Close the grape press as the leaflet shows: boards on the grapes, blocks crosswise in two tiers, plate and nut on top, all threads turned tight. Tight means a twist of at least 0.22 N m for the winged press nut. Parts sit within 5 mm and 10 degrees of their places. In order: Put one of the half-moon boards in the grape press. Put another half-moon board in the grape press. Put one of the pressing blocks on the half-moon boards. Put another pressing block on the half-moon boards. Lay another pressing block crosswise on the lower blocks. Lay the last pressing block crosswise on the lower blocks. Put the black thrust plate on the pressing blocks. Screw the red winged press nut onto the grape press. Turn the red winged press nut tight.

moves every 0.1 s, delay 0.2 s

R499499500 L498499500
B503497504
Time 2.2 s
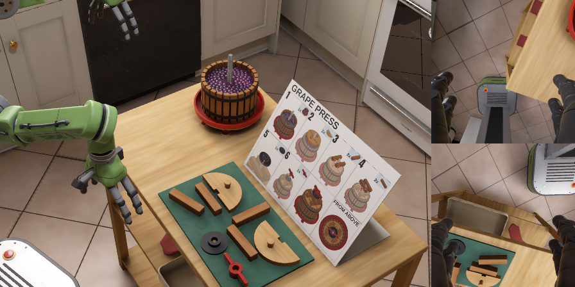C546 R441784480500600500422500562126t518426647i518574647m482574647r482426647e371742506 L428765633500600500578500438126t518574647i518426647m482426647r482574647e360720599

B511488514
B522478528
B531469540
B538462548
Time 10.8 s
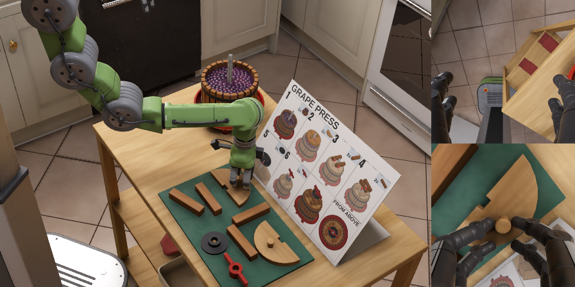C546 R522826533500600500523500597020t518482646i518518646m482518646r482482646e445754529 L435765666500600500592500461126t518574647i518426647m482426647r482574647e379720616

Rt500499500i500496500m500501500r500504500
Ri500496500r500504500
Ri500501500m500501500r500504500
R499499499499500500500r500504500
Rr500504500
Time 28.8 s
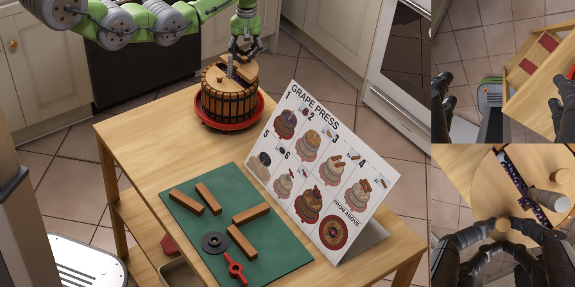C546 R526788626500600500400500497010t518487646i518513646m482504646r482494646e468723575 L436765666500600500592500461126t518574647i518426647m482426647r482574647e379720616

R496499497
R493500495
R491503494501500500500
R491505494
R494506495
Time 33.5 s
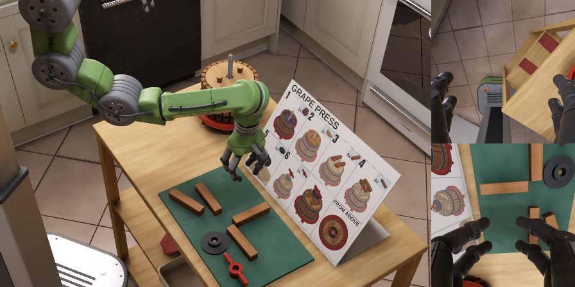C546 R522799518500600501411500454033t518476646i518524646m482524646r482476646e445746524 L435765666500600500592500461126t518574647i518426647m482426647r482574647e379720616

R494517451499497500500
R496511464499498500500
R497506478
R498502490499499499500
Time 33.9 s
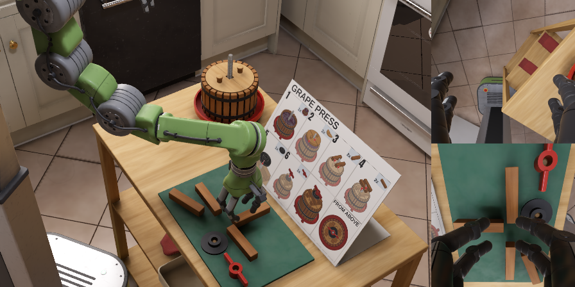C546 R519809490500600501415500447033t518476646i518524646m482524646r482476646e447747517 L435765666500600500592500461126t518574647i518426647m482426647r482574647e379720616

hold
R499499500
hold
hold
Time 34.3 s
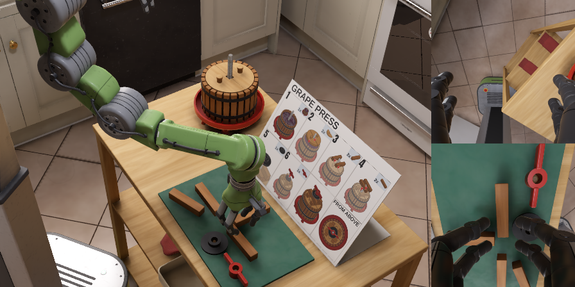C546 R519811484500600500416500446033t518476646i518524646m482524646r482476646e447746515 L435765666500600500592500461126t518574647i518426647m482426647r482574647e379720616

hold
R500500500
hold
hold
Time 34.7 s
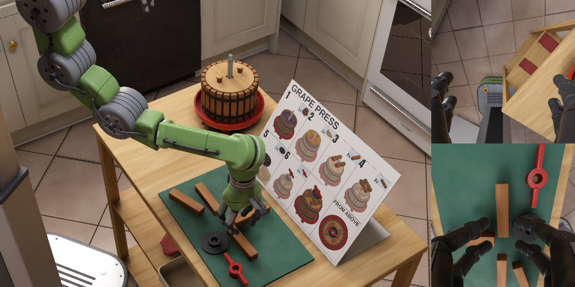C546 R519811484500600500416500446033t518476646i518524646m482524646r482476646e447747515 L435765666500600500592500461126t518574647i518426647m482426647r482574647e379720616

hold
R500505498
R501512496
R502520494
R502525494
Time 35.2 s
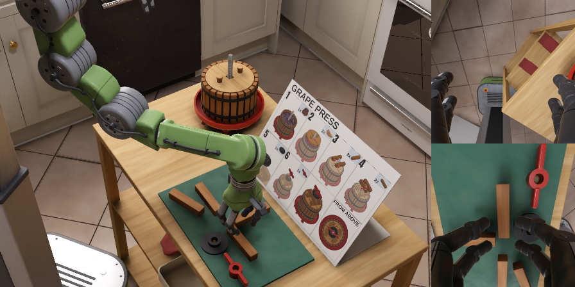C546 R519813484500600500416500446033t518476646i518524646m482524646r482476646e448747515 L435765666500600500592500461126t518574647i518426647m482426647r482574647e379720616

R501525495
R500521498
R499515499
R498510500
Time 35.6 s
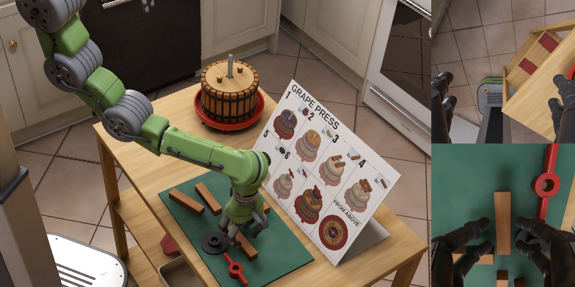C546 R520823482500600500416500446033t518476646i518524646m482524646r482476646e451747513 L436765666500600500592500461126t518574647i518426647m482426647r482574647e379720616

hold
hold
R499499499
hold
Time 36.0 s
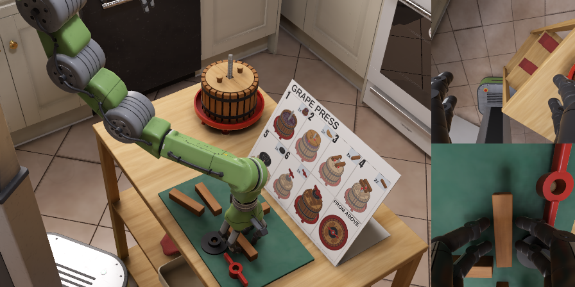C546 R520828482500600500416500446033t518476646i518524646m482524646r482476646e451748513 L435765666500600500592500461126t518574647i518426647m482426647r482574647e379720616

Rt500502500i500498500m500498500r500502500
Rt500504500i500496500m500495500r500504500
R498499500
Rt500504500i500496500m500495500r500504500
Rt500504500i500496500m500495500r500504500
Rt500504500m500495500r500504500
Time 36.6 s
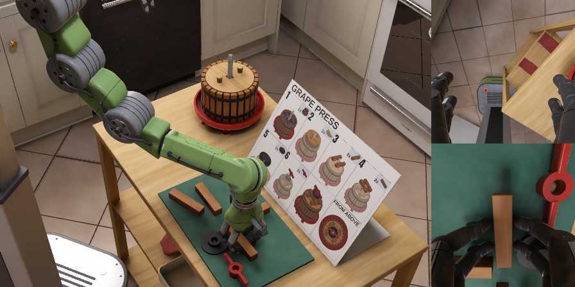C546 R520828482500600500416500446027t518479646i518521646m482521646r482479646e451748513 L435765666500600500592500461126t518574647i518426647m482426647r482574647e379720616

Rt500499500i500496500m500500499r500499500
Rt500504498i500494498m500493497r500506498
Rt500512495i500484493m500482492r500517493
Rt500520491i500475488m500473487r500528487
R499497499t500520492i500474488m500472487r500529487
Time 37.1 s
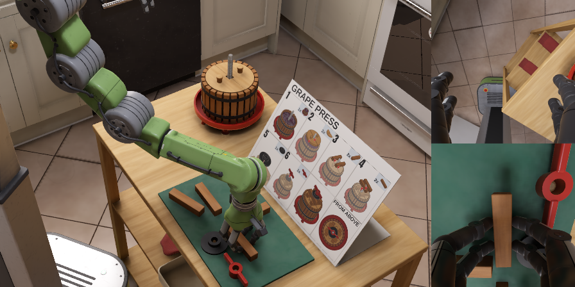C546 R520828482500600500416500446022t518481646i518518646m482518646r482481646e451748513 L435765666500600500592500461126t518574647i518426647m482426647r482574647e379720616

R499491500t500519492r500528487
R499484502500501500500i500474488
R499475513500503500500
R499467525500506500500
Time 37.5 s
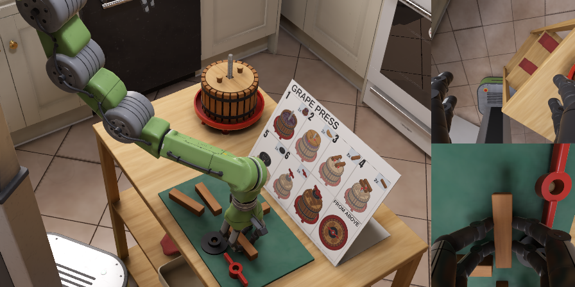C546 R520827482500600500416500446018t518483646i518517645m482517645r482483646e451748513 L436765666500600500592500461126t518574647i518426647m482426647r482574647e379720616

R499464540500510500500
R499465551501514501500
R499468556501519501500
R499471558501522501500
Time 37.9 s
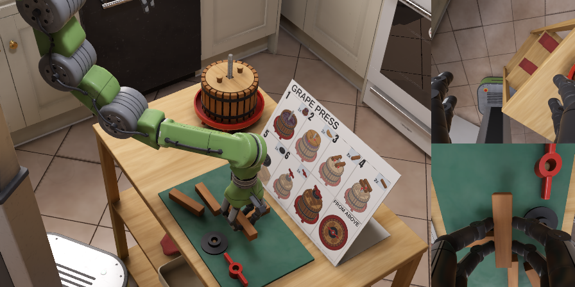C546 R520814492501600499411500454018t518483646i518517645m482517646r482483646e447748518 L435765666500600500592500461126t518574647i518426647m482426647r482574647e379720616

R499473559501523500500
R499474559501523500500
R499475560501523501500
R499476561501524501500
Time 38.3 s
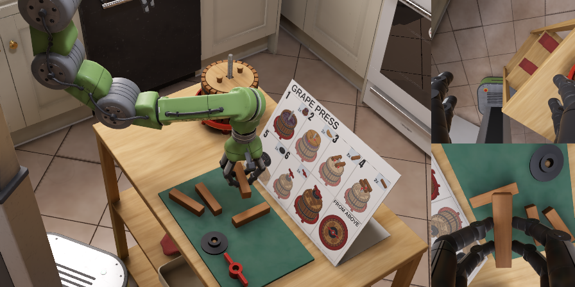C546 R520801517501600499402501482018t518483646i518517645m482517646r482483646e443748525 L435765666500600500592500461126t518574647i518426647m482426647r482574647e379720616

R499477562501524501500
R499477562501523500500
R499477561501523500500
R498477561501524500500
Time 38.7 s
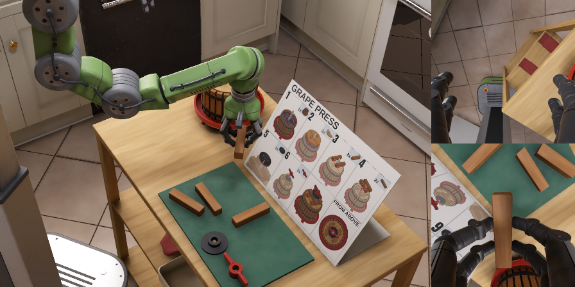C546 R520791543500600499402500517018t518483646i518517645m482517646r482483646e446746533 L435765666500600500592500461126t518574647i518426647m482426647r482574647e379720616

R498478561501524500500
R498478561501523500500
R498478561501522500500e518483530
R498477560501520500500e517479531
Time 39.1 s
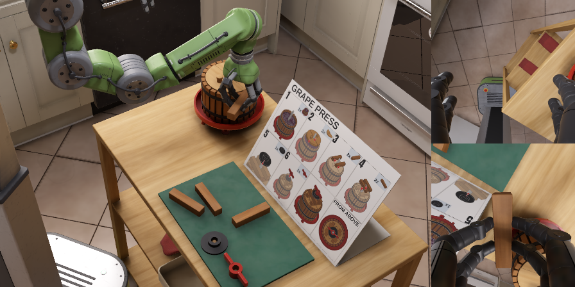C546 R520783567500600499412501547018t518483646i518517645m482517646r482483646e452742543 L436765666500600500592500461126t518574647i518426647m482426647r482574647e379720616

R498479555501517500500e516480531 L498499499
R498482548501513500500e513483528
R498486534501509500500
R498490520501505499500
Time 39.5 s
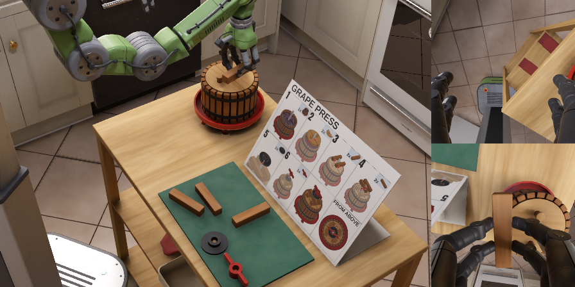C546 R520774593500600499431501572018t518483646i518517645m482517646r482483646e458734556 L436765666500600500592500461126t518574647i518426647m482426647r482574647e379720616

R498495508501502499500
hold
hold
hold
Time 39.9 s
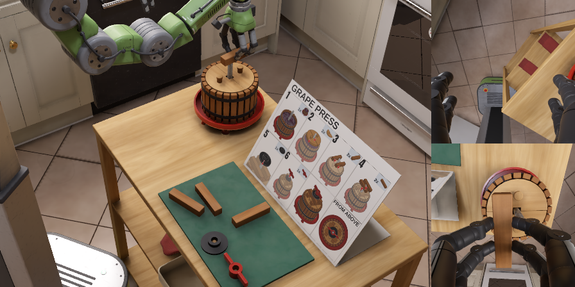C546 R520770607500600499440501580018t518483646i518517645m482517646r482483646e461730562 L436765667500600500592500461126t518574647i518426647m482426647r482574647e379720616

hold
hold
R499502499500499501500
R499507499
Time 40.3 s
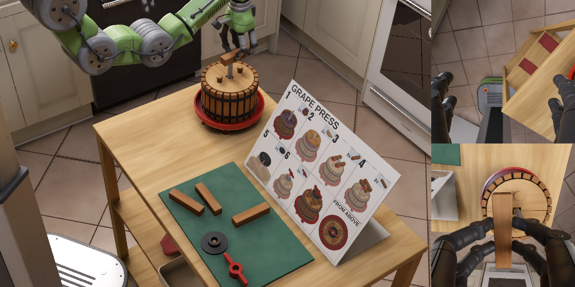C546 R520770607500600500440500580018t518483646i518517645m482517646r482483646e461730562 L436765666500600500592500461126t518574647i518426647m482426647r482574647e379720616

R499516499
R498524499
R498530499
R498531499
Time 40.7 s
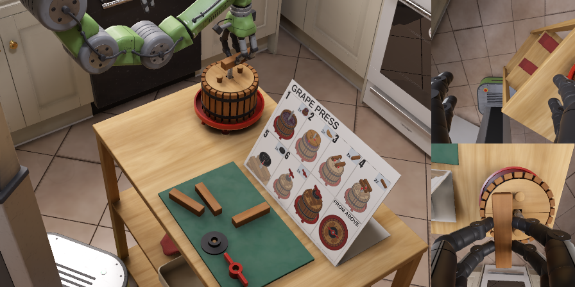C546 R520775607499600500439500579018t518483646i518517645m482517646r482483646e461732562 L436765666500600500592500461126t518574647i518426647m482426647r482574647e379720616

R498528499
R498522499
R498515499
R498509499
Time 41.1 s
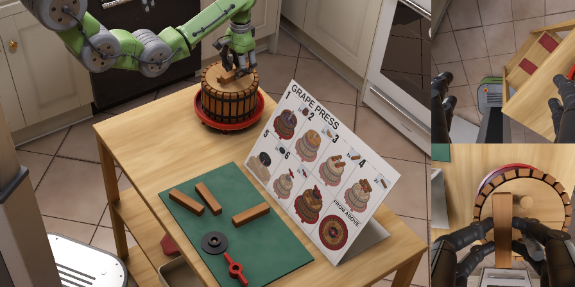C546 R520787607499600500439500579018t518483646i518517645m482517646r482483646e460737561 L436765666500600500592500461126t518574647i518426647m482426647r482574647e379720616

R499504499
hold
hold
hold
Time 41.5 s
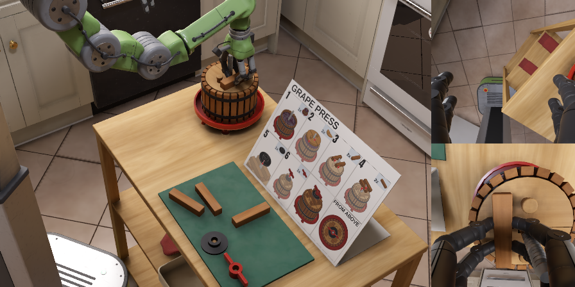C546 R520792607499600500439500579018t518483646i518517645m482517646r482483646e459739561 L436765666500600500592500461126t518574647i518426647m482426647r482574647e379720616

hold
Rm500473489
R498498499
hold
R498498499
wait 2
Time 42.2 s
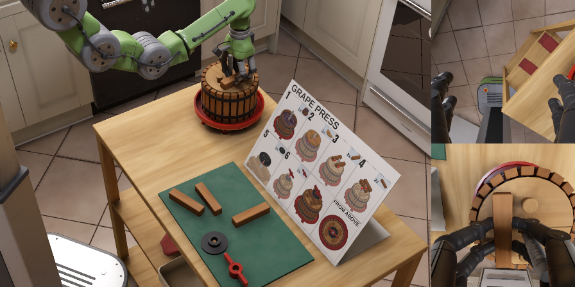C546 R520792607499600500439500579018t518483646i518517645m482517646r482483646e459739561 L436765666500600500592500461126t518574647i518426647m482426647r482574647e379720616

Rt500514494i500480491m500479491r500521491
R498498499t500505499i500493498m500493498r500508498
Rt500499500i500501500m500501500r500499500
Rt500499500i500501500m500501500r500499500
Rt500498500i500501500m500501500r500499500
R499497499t500498500i500502500m500502500r500498500
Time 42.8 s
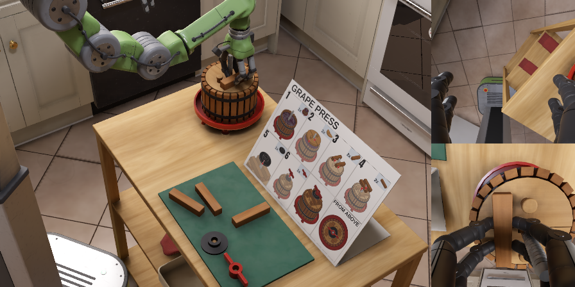C546 R520792607499600500439500579021t518481646i518519646m482518647r482481646e459739560 L436765666500600500592500461126t518574647i518426647m482426647r482574647e379720616

R499492499t500497500i500503500m500503500r500497500
R499484499r500498499
R501474496500501500500m500503500r500498500
R503468491t500499500i500501500r500498500
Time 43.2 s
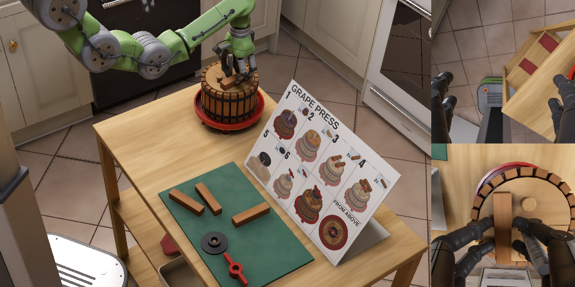C546 R520790607499600500439500579027t518479646i518521646m482521647r482479646e459739561 L436765666500600500592500461126t518574647i518426647m482426647r482574647e379720616

R504473481500501500500t500499500i500501500
R506484470500502500500i500502500
R507497455t500499500
R506506444499502500500m500501500
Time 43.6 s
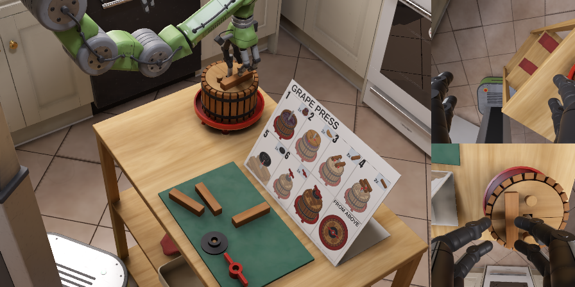C546 R522780603500600500440500580029t518477646i518522646m482523647r482477646e460736559 L436765667500600500592500461126t518574647i518426647m482426647r482574647e379720616

R505514439499502500500
R505518439499502500500
R504520440499502500500
R503521440500502500500
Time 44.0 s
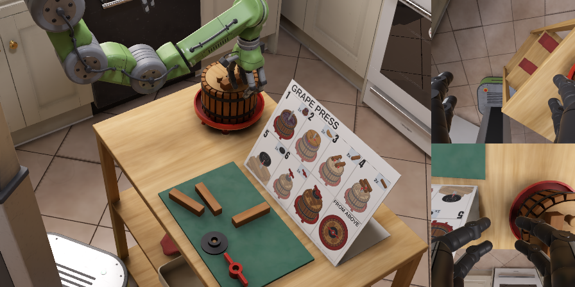C546 R525783577500600501443500582032t518476646i518524646m482524647r482477646e458740548 L436765666500600500592500461126t518574647i518426647m482426647r482574647e379720616

R502523440499502500500
R502523440499503500500
R503523441
R502523441499502499500
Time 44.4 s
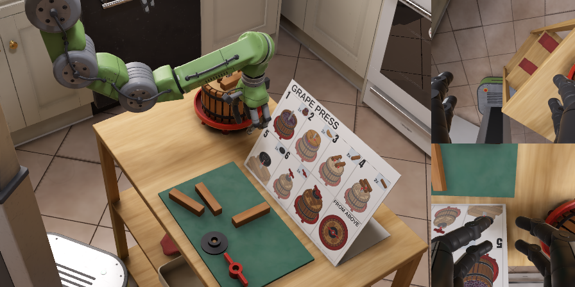C546 R527792551499600500446499584032t518476646i518524646m482524647r482477646e454745537 L435765666500600500592500461126t518574647i518426647m482426647r482574647e379720616

R502524441499502499500
R502524442500502499500
R502521446
R502518453499501499500
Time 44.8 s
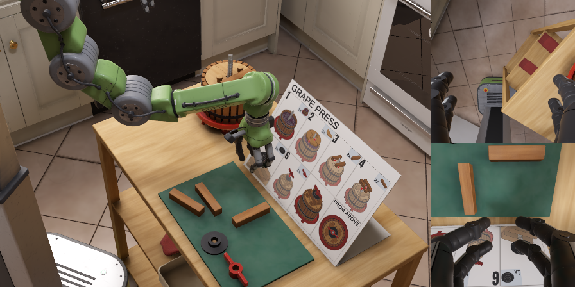C546 R529803526500600500448499586032t518476646i518524646m482524647r482477646e452749528 L436765666500600500592500461126t518574647i518426647m482426647r482574647e379720616

R501513466
R500507480499501500500
R499503491
hold
